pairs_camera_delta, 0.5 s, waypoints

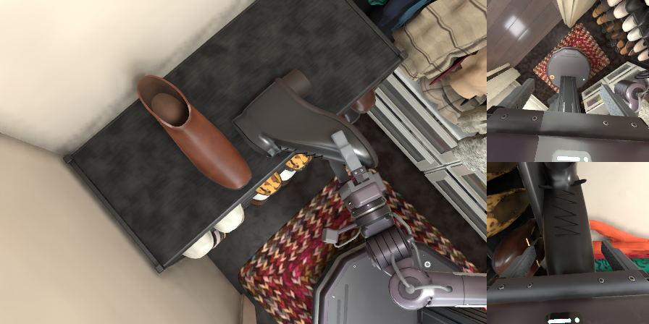R 170 -29 947, -43 -88 19, -4 -19 -98, 110. L 196 414 697, 1 12 99, 7 -99 12, 110. Camera 1912, -1 -12 -99

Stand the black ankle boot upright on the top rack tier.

R: position x=-7 y=-15 z=+3 rotation rx=+0.0 ry=+0.0 rz=+0.0 grip=-40 | L: position x=+0 y=+0 z=+0 rotation rx=+0.0 ry=-0.1 rz=+0.0
